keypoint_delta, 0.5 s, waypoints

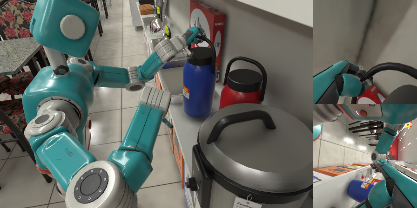R -20 373 452, 40 87 30, -58 -1 81, 63, tips 10 -25 70, 13 87 70, 3 88 71, -8 88 68, -21 83 54. L 150 253 737, 73 47 49, -38 88 -27, 0, tips 10 -28 81, 15 -31 80, 4 -28 79, -6 -27 38, -14 -26 34. Camera 599, -5 58 81, 100 8 0

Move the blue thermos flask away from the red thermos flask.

R498500499502499501502500501t500500500m500500500l500500501 L561500516506500491507500490t504474483i496514490m499507495r500500500l500500501
